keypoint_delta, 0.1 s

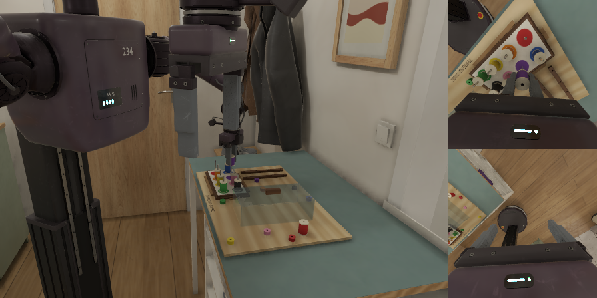R -13 109 368, 0 100 0, -40 0 -92, 110. L 33 458 1148, 0 100 0, 55 0 84, 25. Base. Camera 559, 0 34 94, 100 -1 0

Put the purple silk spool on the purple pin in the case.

R500500500501500500501500500 L500506500487501480514501521 B500500500
